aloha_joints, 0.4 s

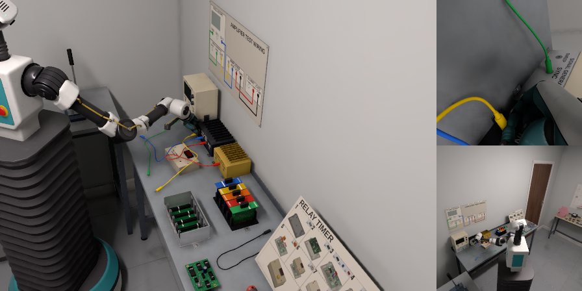R joints 21 35 68 34 -55 -71, 513 -563 35, 19 -61 -77, 72 62 -31, 0, tips 19 39 105, 20 50 102, 6 45 63, -11 43 56, -22 42 51. Torso joints 451. Base. Camera -1124 -1164 1207, 78 23 -58, 31 -95 3
[0.359, 0.617, 1.181, 0.592, -0.962, -1.239, 0.00, 0.019, 0.039, 0.105, 0.020, 0.050, 0.102, 0.006, 0.045, 0.063, -0.011, 0.043, 0.056, -0.022, 0.042, 0.051, 0.451, 0.000, 0.000, 0.000]

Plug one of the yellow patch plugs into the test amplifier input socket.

[0.333, 0.624, 1.220, 0.585, -0.969, -1.204, 0.00, 0.018, 0.033, 0.107, 0.018, 0.061, 0.107, 0.006, 0.043, 0.072, -0.010, 0.039, 0.062, -0.021, 0.040, 0.058, 0.451, 0.000, 0.000, 0.000]
